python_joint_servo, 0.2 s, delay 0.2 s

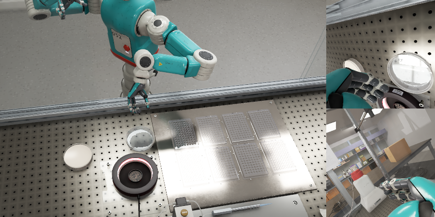R joints 95 37 -32 138 -125 81 -39, 290 -6 369, 25 97 -4, 97 -25 5, 63, tips 10 -8 81, 14 69 82, 3 70 83, -8 70 80, -19 69 68. L joints 76 81 -54 132 68 -91 -32, 317 274 117, 29 72 -63, -47 68 56, 24, tips 10 -13 82, 14 -47 83, 3 -47 83, -8 -50 80, -20 -58 73. Torso joints 297. Camera 915 719 1024, -54 -33 -77, -57 82 5
right.servo_j([1.665, 0.642, -0.563, 2.411, -2.180, 1.408, -0.688])
right.gripper.move(0.063)
right.move_thumb(0.010, -0.008, 0.081)
right.move_index(0.014, 0.069, 0.082)
right.move_middle(0.003, 0.070, 0.083)
right.move_ring(-0.008, 0.070, 0.080)
right.move_little(-0.019, 0.069, 0.068)
left.servo_j([1.323, 1.412, -0.947, 2.311, 1.181, -1.582, -0.557])
left.gripper.move(0.024)
left.move_thumb(0.010, -0.013, 0.082)
left.move_index(0.014, -0.047, 0.083)
left.move_middle(0.003, -0.047, 0.083)
left.move_ring(-0.008, -0.050, 0.080)
left.move_little(-0.020, -0.058, 0.073)
torso.move(0.297)

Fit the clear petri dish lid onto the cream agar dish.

right.servo_j([1.673, 0.640, -0.562, 2.405, -2.176, 1.410, -0.689])
left.servo_j([1.605, 1.363, -1.376, 2.322, 1.254, -1.573, -1.174])
left.gripper.move(0.025)
torso.move(0.296)
